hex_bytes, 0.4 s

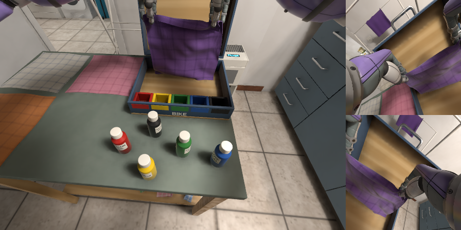R 122 171 496, 0 98 18, 1 -18 98, 0, tips 15 37 126, 20 51 126, 4 51 126, -13 47 122. L -63 163 499, 1 99 17, -8 17 -98, 0, tips 15 -36 125, 21 -51 126, 5 -50 125, -12 -47 121. Base. Head 5 52. Camera 393, 0 79 62, 100 0 0

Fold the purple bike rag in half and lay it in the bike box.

8166869128477FE800FFF80080080080080080080080080080080080080795F8FF7B88047FFFFF800800800800800800800800800800800800800800800800800
